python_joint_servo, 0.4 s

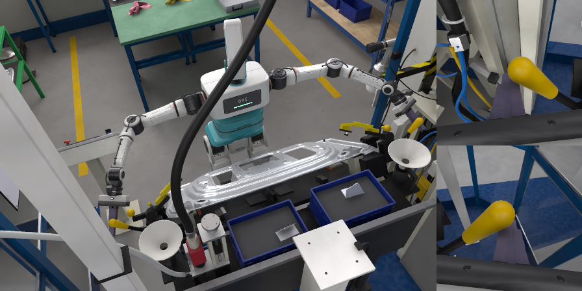R joints 138 94 -141 70 84 -33 5, 511 -773 143, 74 -34 -58, -42 -91 0, 0. L joints 87 86 -94 54 105 -31 -15, 518 816 151, 74 35 -58, 42 -91 -1, 0. Torso joints 329. Base. Camera 1440 -454 1492, -67 15 -73, 32 94 -10
right.servo_j([2.415, 1.641, -2.457, 1.224, 1.468, -0.571, 0.079])
right.gripper.move(0.000)
left.servo_j([1.527, 1.508, -1.639, 0.943, 1.838, -0.542, -0.265])
left.gripper.move(0.000)
torso.move(0.329)
base.move(0.000, 0.000, 0.000)

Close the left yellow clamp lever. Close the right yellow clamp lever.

right.servo_j([2.214, 1.658, -2.083, 1.420, 1.257, -0.762, 0.300])
left.servo_j([1.448, 1.569, -1.379, 1.180, 1.492, -0.682, 0.066])
torso.move(0.331)
base.move(0.001, 0.000, 0.000)
